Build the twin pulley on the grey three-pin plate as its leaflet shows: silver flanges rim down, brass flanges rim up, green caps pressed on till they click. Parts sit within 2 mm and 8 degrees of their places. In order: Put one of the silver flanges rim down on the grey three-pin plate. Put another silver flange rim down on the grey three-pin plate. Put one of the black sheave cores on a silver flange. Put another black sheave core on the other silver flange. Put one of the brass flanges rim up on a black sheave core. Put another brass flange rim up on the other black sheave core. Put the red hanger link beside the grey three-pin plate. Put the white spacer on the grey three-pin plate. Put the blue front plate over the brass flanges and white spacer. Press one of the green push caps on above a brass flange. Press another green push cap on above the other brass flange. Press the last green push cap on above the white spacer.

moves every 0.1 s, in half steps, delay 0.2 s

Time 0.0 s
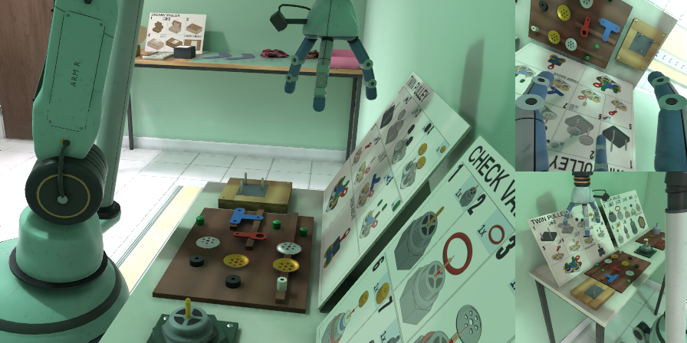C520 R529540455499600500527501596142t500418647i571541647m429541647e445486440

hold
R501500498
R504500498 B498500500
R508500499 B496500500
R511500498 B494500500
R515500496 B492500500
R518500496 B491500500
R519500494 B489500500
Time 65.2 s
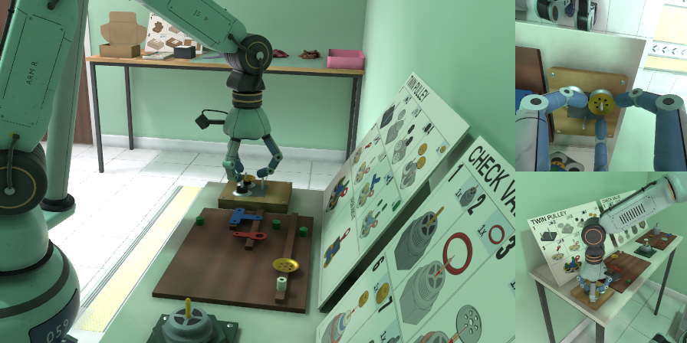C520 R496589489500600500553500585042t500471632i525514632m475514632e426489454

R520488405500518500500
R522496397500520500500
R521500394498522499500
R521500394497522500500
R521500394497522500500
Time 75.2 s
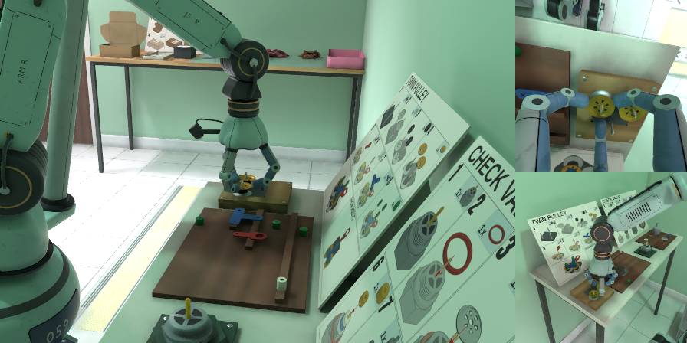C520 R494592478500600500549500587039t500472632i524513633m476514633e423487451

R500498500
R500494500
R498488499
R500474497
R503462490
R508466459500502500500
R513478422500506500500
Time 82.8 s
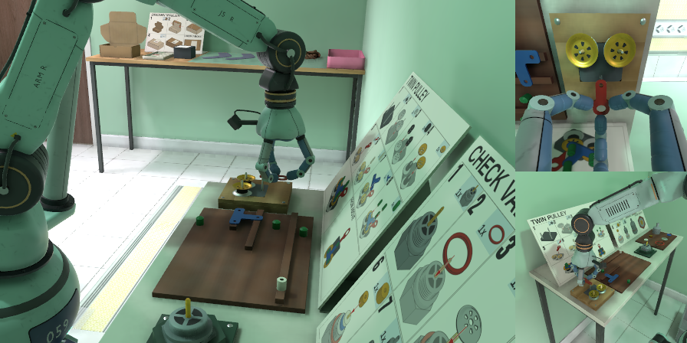C520 R513588481503600501562497578025t500479632i518510632m483509632e435492455

R500518500
R500520500
R500520500
R500518500
R500510500
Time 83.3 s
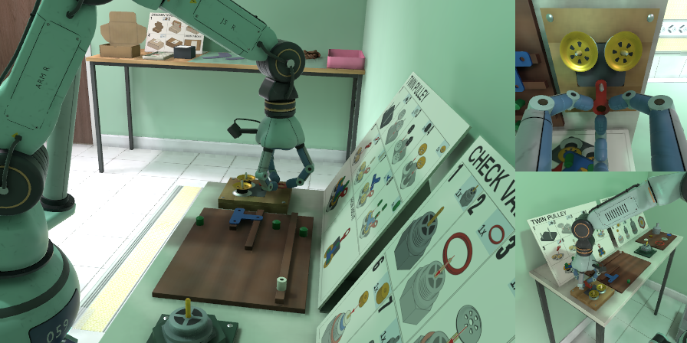C520 R513593481503600501562497578025t500479632i518510632m483509632e436493455

hold
hold
Rt500501500i498499499m502499499
R500502500t500500499i500500501m500500501
Rt500498500i502501500m498501500
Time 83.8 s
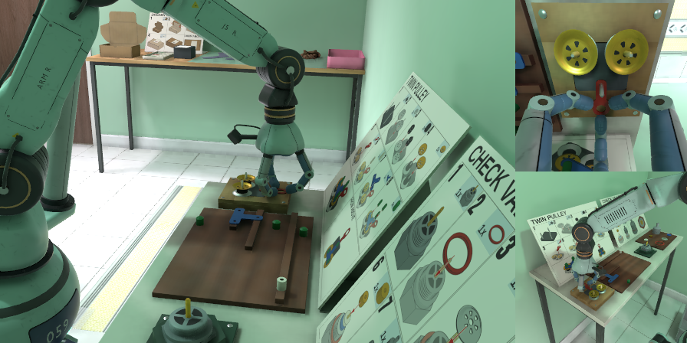C520 R513595481503600501562497578025t500479632i518510632m483509632e437493455

Rt500497500
Rm498501500
Ri502501500
hold
R500500500
R500496500
R500494500
R500484500t500500501m498501500
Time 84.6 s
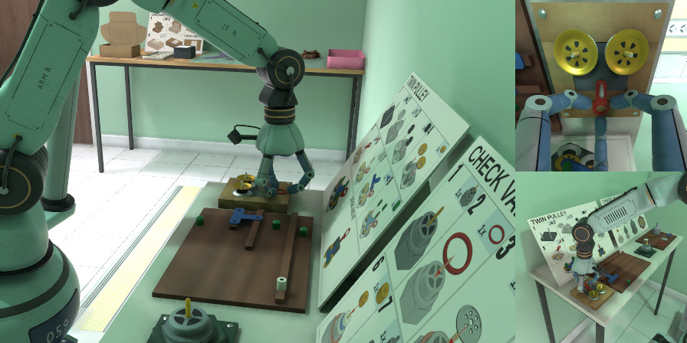C520 R513595481503600501562497578030t500477631i520511632m481510633e437493455

R500468500i500500501
R498454489t500500501m499501500
R498448469
R500458443
R497482416499498502500i500501500
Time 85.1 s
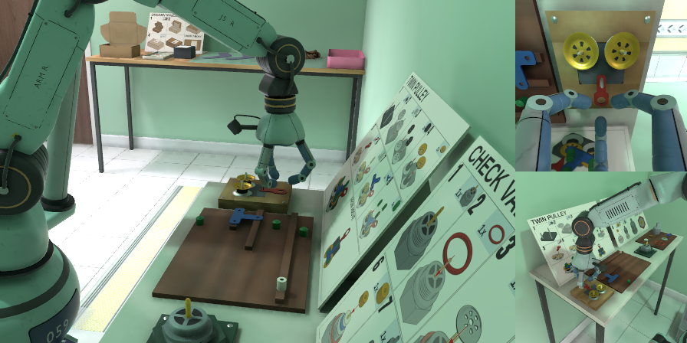C520 R513589480503600501563497578031t500476632i521511633m479511633e435492455

R496498400
R496500395499498502500
R497500396
R497500396497498500500
R496500395496498502500
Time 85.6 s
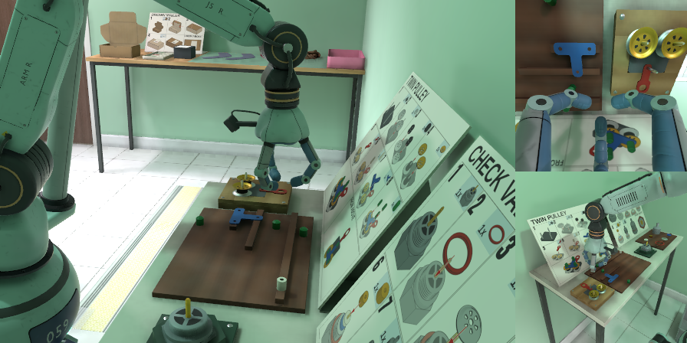C520 R512584458503600501561497579032t500476633i521512633m479512633e430490449

R496500398
R497500396499498502500
R497500396
R497502393497498500500
R496502398496498502500
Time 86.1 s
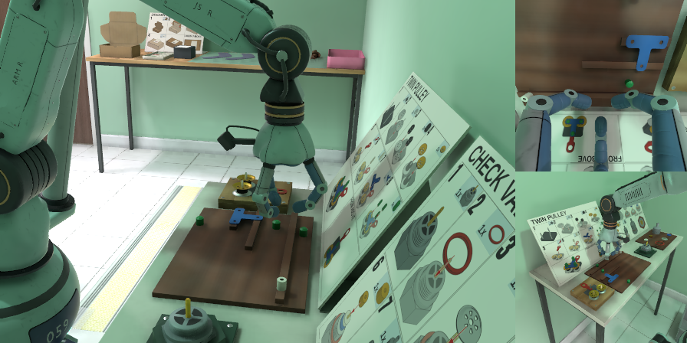C520 R511583430501600501560498580032t500476633i521512633m479512633e430491445

R498500402
R498500409499498502500
R496506428
R498514459
R499516484
